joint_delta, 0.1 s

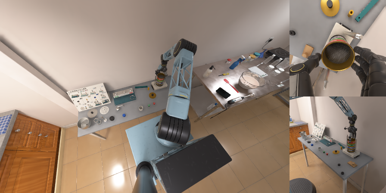R joints 39 73 18 68 -26 42 -36, 779 -399 228, 1 0 -100, 93 37 1, 105, tips 0 -64 177, 30 57 179, 0 65 178, -30 57 179. Torso joints 845. Camera 4 176 1202, 48 -20 -85, -39 -92 0

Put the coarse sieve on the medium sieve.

R503483503511504508499516t500490499i500513500m500509500r500513500
